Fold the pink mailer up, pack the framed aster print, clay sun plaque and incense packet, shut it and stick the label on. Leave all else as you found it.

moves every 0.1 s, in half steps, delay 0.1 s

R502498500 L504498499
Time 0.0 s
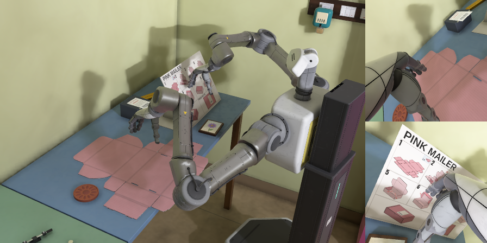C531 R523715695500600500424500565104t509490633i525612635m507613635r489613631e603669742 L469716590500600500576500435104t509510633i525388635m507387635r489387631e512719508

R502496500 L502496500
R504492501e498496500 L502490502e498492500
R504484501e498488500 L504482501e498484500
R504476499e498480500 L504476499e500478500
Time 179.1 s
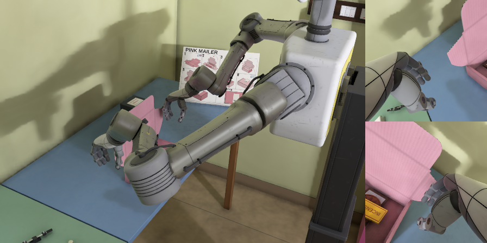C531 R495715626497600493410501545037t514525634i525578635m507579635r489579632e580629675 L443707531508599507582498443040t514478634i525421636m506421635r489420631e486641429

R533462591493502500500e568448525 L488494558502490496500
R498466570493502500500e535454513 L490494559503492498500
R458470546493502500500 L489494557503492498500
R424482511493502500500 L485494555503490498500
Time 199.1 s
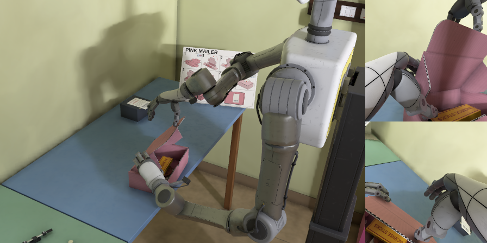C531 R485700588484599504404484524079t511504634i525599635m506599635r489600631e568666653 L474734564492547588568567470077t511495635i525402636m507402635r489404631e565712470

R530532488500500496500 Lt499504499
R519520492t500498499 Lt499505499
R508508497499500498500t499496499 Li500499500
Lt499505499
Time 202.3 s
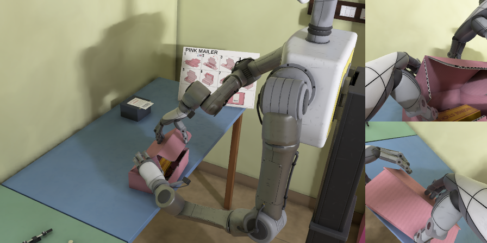C531 R493719585513599497404514524090t510498633i525604635m507603635r489600631e569671649 L475734564492547588568567470081t511498634i525400635m507400635r489400631e565712470

Rt500500501
Rt500501501m500499500
R501498497 Lt500504499
Rt500501500
Rt500501500
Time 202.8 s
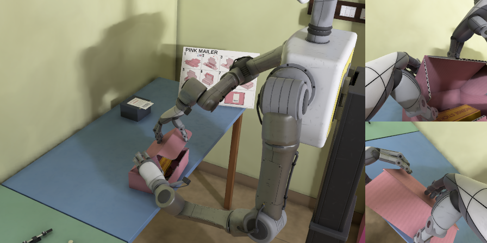C531 R493718585517598496405518524091t510497634i525604636m507604635r489604631e567669649 L475734564492547588568567470080t511496633i525400635m507400635r489400631e565712470

R502498499
Rt500502500
Lt499505499
Lt499506499
hold
Lt499507499
L501500490t499508499
Rt500502500 L502494482
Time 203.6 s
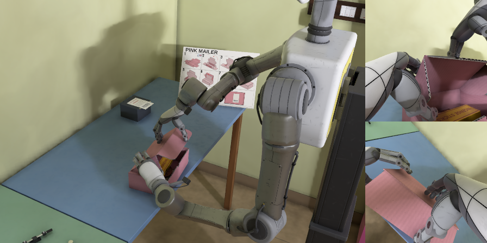C531 R493718585517598496404518524090t510498634i525604636m507604635r489604631e567669649 L475734564492547588568567470080t511496633i525400635m507400635r489400631e565712470

L504486469t499506499
R503498498 L504478462t499507499
L504476459t500502499
L506476461t500498501
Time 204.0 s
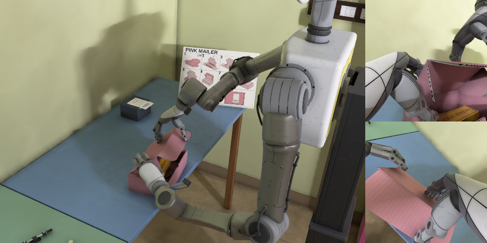C531 R493718585517598496405518524089t510499634i525604636m507604635r489604631e567669649 L475731559492547588567567470087t510503632i525400635m507400635r489400631e566711464

L502474456496504505500t500498501
L496472446489508509500t500496501
Rt500499500 L487478454483512514500t501496501
L479490475479516519500
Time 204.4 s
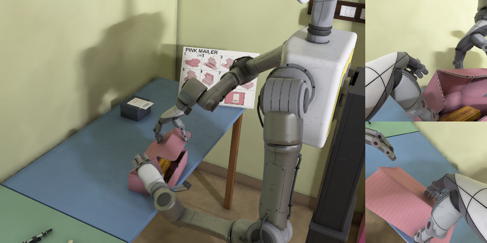C531 R493718585517598496405518524088t510499634i525604636m507604635r489604631e567669649 L475726549493550586564568465085t510501633i525400635m507400635r489400631e565708452

L476498489477520520500
L477500494475520521500e427478468
L477500494475520521500
L480502494475520521500
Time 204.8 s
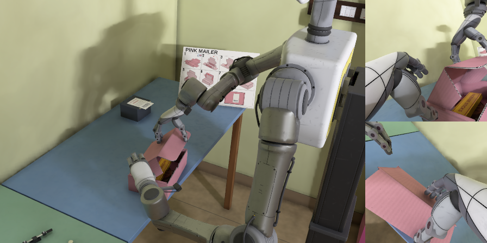C531 R493718585517598496405518524090t510498634i525604636m507604635r489604631e567669649 L470726544496564577548569446082t511498634i525400635m507400635r489400631e551704442

L480502494475520521500
L477500494475518521500
L477500494475518521500
L480502494475520521500
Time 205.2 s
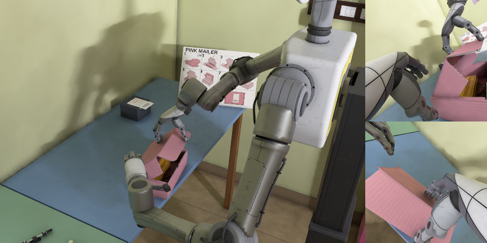C531 R493718585517598496405518524090t510498634i525604636m507604635r489604631e567669649 L465727543495575566531564430082t511498634i525400635m507400635r489400631e536697437

L480502499474520522500
L479504504474518522500
L477506512475518521500
L476508522474520519500
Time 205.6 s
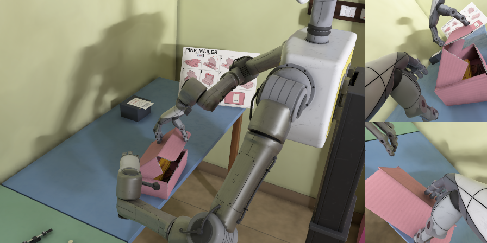C531 R493718585517598496405518524090t510498634i525604636m507604635r489604631e567669649 L459729541490586550508550414082t511498634i525400635m507400635r489400631e522689434

L476512537474520519500
L474514545475518521500e433478551
L474516552475518521500e436482560
L475516554475520521500
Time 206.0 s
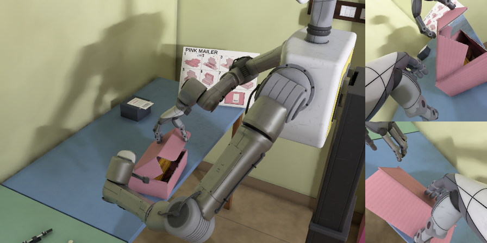C531 R493718585517598496405518524090t510498634i525604636m507604635r489604631e567669649 L453733548482592535488533406082t511498634i525400635m507400635r489400631e508683441

Rt500501501 L475516554475520521500
L475516554475518521500
L485520562477516520500
L496524572479516519500
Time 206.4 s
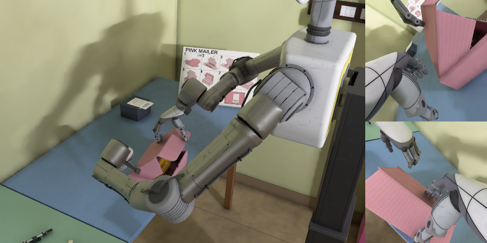C531 R493718585517598496405518524089t510498634i525604636m507604635r489604631e567670649 L446737559472594520471512405082t511498634i525400635m507400635r489400631e495678455

L515526578486510511500
Rt500500499 L534526583
L534518559
hold
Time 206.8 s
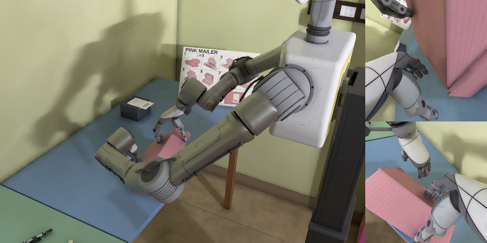C531 R493718585517598496405518524089t510499634i525604636m507604635r489604631e567670649 L447744575465593513463499407082t511498634i525400635m507400635r489400631e490678472

L506498501
hold
hold
R501500494501498502500 L505496492
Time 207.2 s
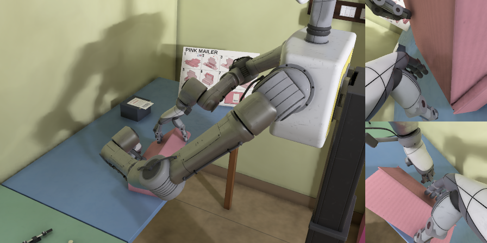C531 R493718585517598496404518524089t510498634i525604636m507604635r489604631e567670649 L449745578465593513463499407082t511498634i525400635m507400635r489400631e490678474

R500502486502496506500 L511496484498496501500
R499502479502494506500 L513498475498494501500
R499502479502494506500t500502500m500499500r500499500 L513498475500496500500
R500508486504496517500t500503501 L510498482
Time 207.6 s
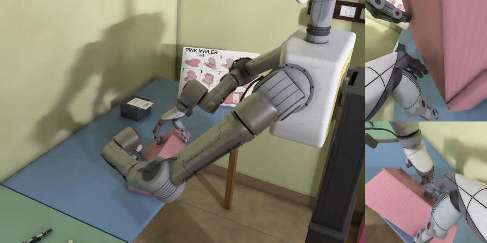C531 R493719583515599497403515521090t510498633i525604636m507604635r489604631e567670648 L451745576464593511466498406082t511498634i525400635m507400635r489400631e490678471

R507516493506498527500t500508501i499498500m500498500r500496500 L506498494500498500500
R510518501505500530500t501519501i499491501m500495500
R508514502504500528500t501530499i499485501m500492500r500496500e534522502 L503498501500500500500
R504512502505500526500t501529498i499485501m500492500r500497500e529518500
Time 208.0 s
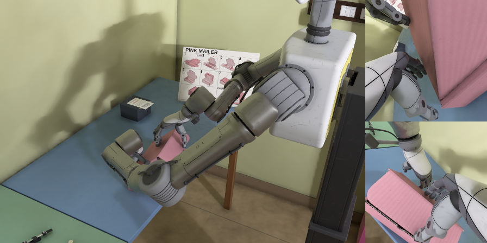C531 R493721581499600501402499520082t511503634i525601636m506601635r489601631e572675647 L452745573464593511467499406082t511498634i525400635m507400635r489400631e491678468

R501514502505500526500t499514499i500490500m500497500e529520498
R499514503505500523500t499507499i500488499m500492500r500496500
R500512504504500521500t498501499i500492499m500494500r500495500
R500510504503500519500t499501500i500499500m500499500r500499500 L503498501
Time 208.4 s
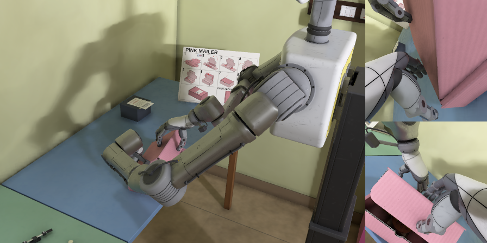C531 R492723581482598504403482519058t513520634i525594636m506594635r489598631e578679647 L452745573464593511467499406082t511498634i525400635m507400635r489400631e491678468

R500510504503500519500t501504500m500501500r500499500
R499510506503502519500i500502501m500502500r500501500
R499512506505500518500t500498500i500502499m500499500r500499500
R499510506504500517500i500499499m500496500r500496500
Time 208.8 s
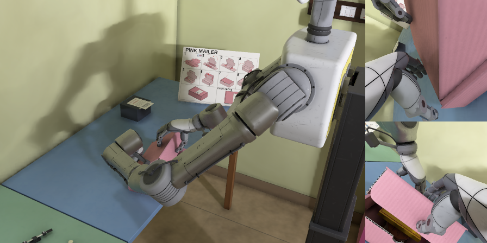C531 R491725582467594507408467519055t514520634i525592636m506591635r489595631e583683646 L452745573464593511467499406082t511498634i525400635m507400635r489400631e491678468

R500510507504500517500i500495499m500495500r500494500
R499508506504500517500t500499500m500495500r500495500e512506500
R500508504503500515500t500499500i500495500m500496500r500495500 Li501501501
R500508504503500515500t500499500i500495500m500495500r500495500
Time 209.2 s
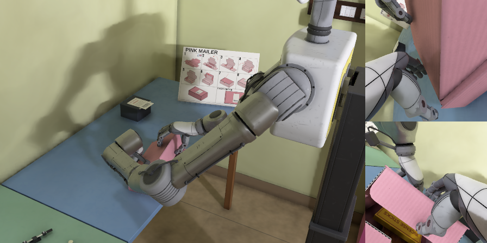C531 R490726583456589509412455517055t513516634i525588635m506586635r489589631e586685645 L452745573464593511467499406082t511498634i525400635m507400635r489400631e491678468

R500508504503500515500t500499500i500495500m500496500r500495500
R502510506504500517500i500495500m500495500r500495500
R505514504503500519500i500495500m500501500r500495500 Li501500500
R513520501505500523500t500508500i500497500m500498500r500494500
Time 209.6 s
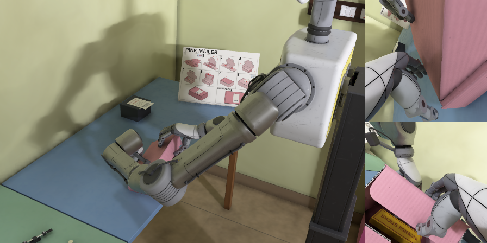C531 R490727583447584511418446516052t513514634i525583635m506582636r489583631e589687644 L452744573464593511467499406082t511498634i525400636m507400635r489400631e491678469

R519526500506500524500t501509500e518516488
R524530496504500521500t501509499i499497499m500497499r500496500e517514489 Li501500499
R526530495501500513500t500507499i499494499m500495499r500498500
R521520496t500506499 Li500501499
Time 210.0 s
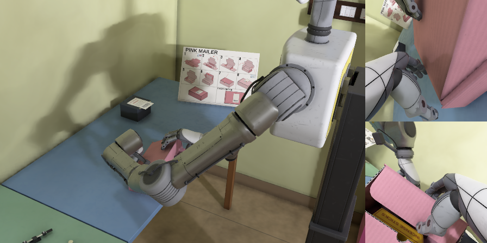C531 R493732583434574514428433514049t513517634i525583636m507582636r489579632e594691642 L452745573464593511467499406082t511498634i525400636m507400635r489400631e491678468

R512508500t500505500 Li499500500
hold
Rt500506500r500498499
Rt500506499
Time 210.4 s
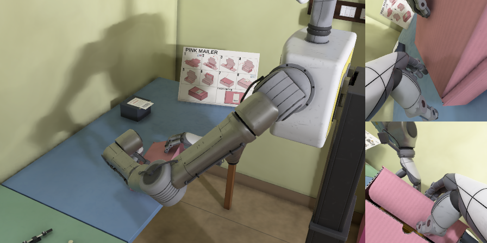C531 R495734582432572514429431514047t513518634i525582635m507581636r489579632e595692641 L452745573464593511467499406082t511498634i525400635m507400635r489400631e491678468

R503500501501500502500t500506499
Rt499506499r500499500
Rt499506499
Rt499506499 L503496501
Rt499506499
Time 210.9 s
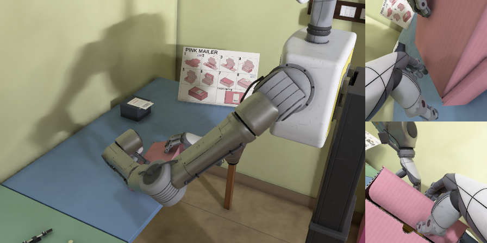C531 R495734582432572514429430514047t513518634i525582635m507581636r489579631e596692641 L452745573464593511467499406082t511498634i525400635m507400635r489400631e491678468

Rt499506500
Rt499506500
R503500501498500497500t499506500
R504500500497500488500t499506499
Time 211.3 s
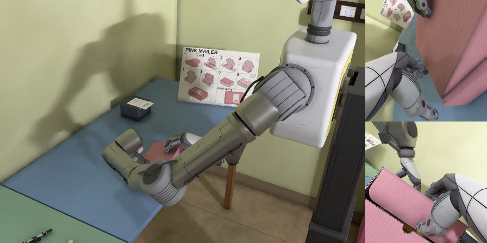C531 R495734582432572514429431514047t513518634i525582635m507581636r489579631e596692641 L452744573464593511467499406082t511498634i525400635m507400635r489400631e491678468

R509500499497500481500t499506499
R509502499495500477500t499505499
R509502499495500477500t498505499e491492508 L503498501
R509502499496500476500t498505499e487490509
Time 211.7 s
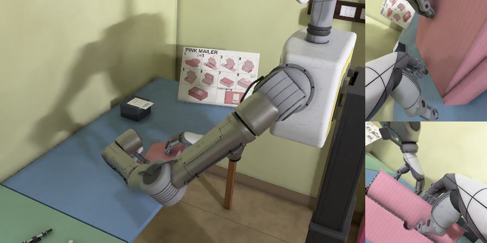C531 R496735582443582511420442516047t513518634i525581635m507581636r489578631e596691642 L452744573464593511467499406082t511498634i525400635m507400635r489400631e491678468

R509502499496500476500t499503500i500497500m500497499e487492506
R508500497497502481500t499500500i500499500m500499500e491494504
R508498497497500485500t500498500i500501500m500501500r500501500e489494502
R509498496497500488500t499497500i500502500r500502500e491494504
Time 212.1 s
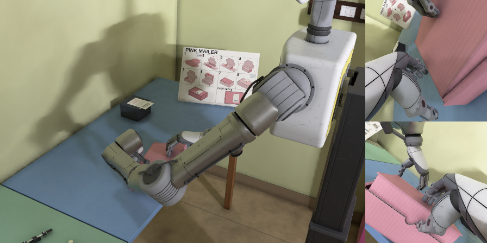C531 R498736581457590509412456518045t514520634i525581635m507582636r489578631e594690643 L452744573464593511467499406082t511498634i525400635m507400635r489400631e491678469

R508498495497500488500t500497500
R507500496497500488500t500497500i500501500m500499500r500502500
R507498496497500488500t499496500i500503500m500501500r500504500
R507498496499500487500i500504500m500501499
